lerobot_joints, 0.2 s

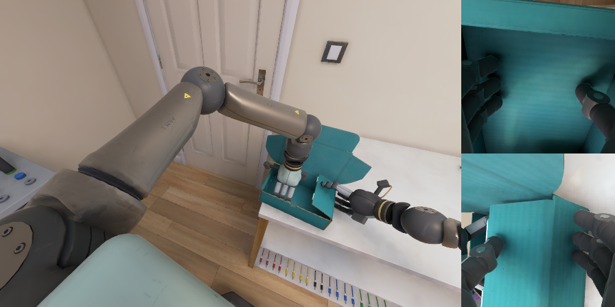R joints 82 59 -102 113 -19 -7 -132, 595 -105 880, 49 65 -58, 13 -72 -69, 71, tips 0 -45 145, 23 43 147, 0 43 147, -23 44 146. L joints 102 11 -118 83 -64 16 -16, 564 44 820, -2 -4 -100, 100 2 -2, 77, tips 0 48 145, 23 -47 147, 0 -46 147, -23 -46 146. Torso joints 661. Base. Head 29 43. Camera 124 38 1393, 63 36 -69, 49 -87 0
{"right_j1.pos": 82.0, "right_j2.pos": 58.9, "right_j3.pos": -101.8, "right_j4.pos": 113.1, "right_j5.pos": -19.4, "right_j6.pos": -6.5, "right_j7.pos": -131.6, "right_grip.pos": 56, "right_thumb_x.pos": 0.0, "right_thumb_y.pos": -45.0, "right_thumb_z.pos": 144.7, "right_index_x.pos": 23.0, "right_index_y.pos": 43.1, "right_index_z.pos": 146.6, "right_middle_x.pos": 0.0, "right_middle_y.pos": 43.2, "right_middle_z.pos": 146.8, "right_ring_x.pos": -23.0, "right_ring_y.pos": 43.7, "right_ring_z.pos": 146.5, "left_j1.pos": 101.9, "left_j2.pos": 11.1, "left_j3.pos": -118.2, "left_j4.pos": 82.9, "left_j5.pos": -63.7, "left_j6.pos": 16.4, "left_j7.pos": -16.5, "left_grip.pos": 61, "left_thumb_x.pos": 0.0, "left_thumb_y.pos": 48.4, "left_thumb_z.pos": 144.7, "left_index_x.pos": 23.0, "left_index_y.pos": -46.7, "left_index_z.pos": 146.7, "left_middle_x.pos": 0.0, "left_middle_y.pos": -46.2, "left_middle_z.pos": 146.8, "left_ring_x.pos": -23.0, "left_ring_y.pos": -45.7, "left_ring_z.pos": 146.3, "t1.pos": 661.2, "forward.pos": 0.0, "left.pos": 0.0, "turn_left.pos": 0.0, "pan.pos": 29.5, "tilt.pos": 43.4}

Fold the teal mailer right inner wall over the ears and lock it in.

{"right_j1.pos": 82.7, "right_j2.pos": 55.6, "right_j3.pos": -103.2, "right_j4.pos": 115.0, "right_j5.pos": -21.2, "right_j6.pos": -17.0, "right_j7.pos": -132.9, "right_grip.pos": 60, "right_thumb_x.pos": 0.0, "right_thumb_y.pos": -48.2, "right_thumb_z.pos": 144.7, "right_index_x.pos": 23.0, "right_index_y.pos": 44.6, "right_index_z.pos": 146.6, "right_middle_x.pos": 0.0, "right_middle_y.pos": 44.7, "right_middle_z.pos": 146.8, "right_ring_x.pos": -23.0, "right_ring_y.pos": 44.2, "right_ring_z.pos": 146.7, "left_j1.pos": 100.9, "left_j2.pos": 11.7, "left_j3.pos": -118.4, "left_j4.pos": 83.4, "left_j5.pos": -62.5, "left_j6.pos": 15.4, "left_j7.pos": -16.4, "left_grip.pos": 62, "left_thumb_x.pos": 0.0, "left_thumb_y.pos": 49.3, "left_thumb_z.pos": 144.9, "left_index_x.pos": 23.0, "left_index_y.pos": -47.7, "left_index_z.pos": 147.7, "left_middle_x.pos": 0.0, "left_middle_y.pos": -46.0, "left_middle_z.pos": 146.8, "left_ring_x.pos": -23.0, "left_ring_y.pos": -46.0, "left_ring_z.pos": 146.3, "t1.pos": 660.0, "forward.pos": -0.1, "left.pos": 0.0, "turn_left.pos": 0.0, "pan.pos": 29.5, "tilt.pos": 43.4}
